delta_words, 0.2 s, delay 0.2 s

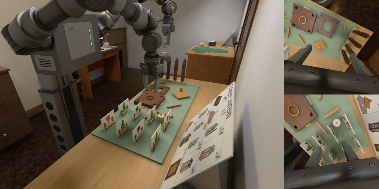R 39 311 662, -1 100 0, 67 0 -74, 58. L 159 178 1055, 0 100 0, 31 0 95, 110. Base. Camera 1312, 0 46 89, 100 1 0

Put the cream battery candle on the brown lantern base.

R right 28 down 41 cw 19 B500500500
